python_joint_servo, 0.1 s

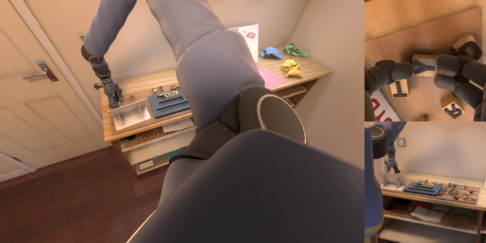R joints -63 146 22 92 -37 20 -160, 819 -449 28, 1 0 -100, 55 -83 1, 28, tips 0 -27 158, 15 24 159, -15 24 160. Torso joints 739. Base. Head -59 51. Camera 97 -72 709, 32 -54 -78, -86 -52 0
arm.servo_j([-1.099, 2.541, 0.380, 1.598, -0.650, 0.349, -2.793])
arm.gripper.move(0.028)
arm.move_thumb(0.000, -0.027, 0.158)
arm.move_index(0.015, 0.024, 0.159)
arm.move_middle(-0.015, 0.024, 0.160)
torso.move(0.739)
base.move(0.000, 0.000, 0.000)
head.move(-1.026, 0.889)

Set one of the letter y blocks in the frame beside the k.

arm.servo_j([-1.083, 2.541, 0.377, 1.605, -0.655, 0.356, -2.792])
arm.gripper.move(0.013)
arm.move_thumb(0.000, -0.025, 0.157)
arm.move_index(0.015, 0.022, 0.159)
arm.move_middle(-0.015, 0.021, 0.159)
head.move(-1.024, 0.889)
